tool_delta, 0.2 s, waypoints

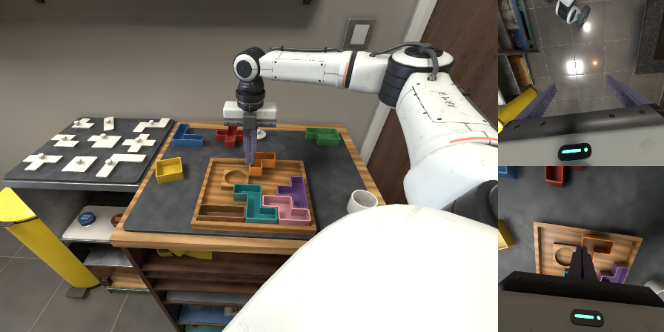R 4 407 518, 0 100 -1, 100 0 -6, 2. L -468 353 -223, 0 100 0, 1 0 -100, 128. Base. Head -48 40. Camera 480, 0 64 77, 100 0 0

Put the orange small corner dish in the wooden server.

R500500507500500500498 L500500500 B500500500 E501500
